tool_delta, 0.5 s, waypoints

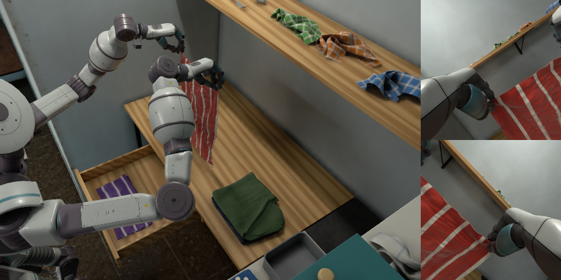R 38 807 1101, 53 84 13, 67 -51 55, 0, tips 18 53 153, 30 64 155, 7 64 156. L -122 803 1351, 46 86 21, -79 51 -35, 0, tips 22 -54 151, 31 -69 154, 5 -64 152. Base. Camera 2212, 2 71 70, 100 -2 0

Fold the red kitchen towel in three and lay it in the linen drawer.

R500500500500500500500t507531486i499478490m500487493 L500500500t503478490i498517493m501504498 B500500500
